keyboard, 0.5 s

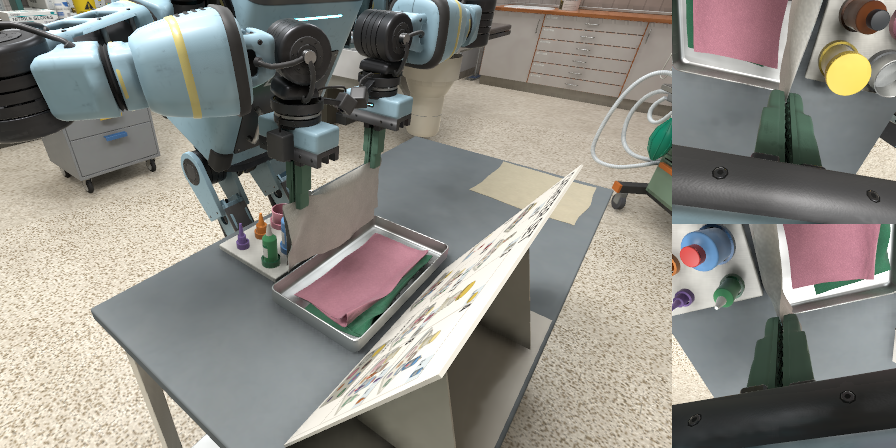R -48 294 527, -1 100 -1, 78 0 -62, 2. L 74 291 674, 0 100 0, -78 0 63, 2. Base. Camera 472, 1 54 84, 100 -3 0

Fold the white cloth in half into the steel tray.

R> d2 f14 s2 x2 L> d1 f14 s1 x1
